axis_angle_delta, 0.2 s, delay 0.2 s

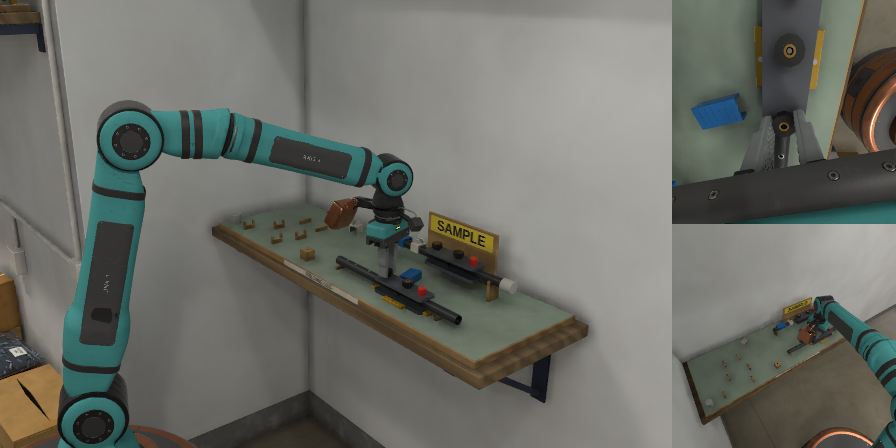R 558 -442 73, 0 0 -100, -99 10 0, 22. Camera -776 -1100 710, 81 48 -33, 51 -86 0

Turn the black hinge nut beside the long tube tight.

position: 0.0 0.0 -0.1; rotation: 0.01 0.00 -1.00 59.4; gripper: 0.0
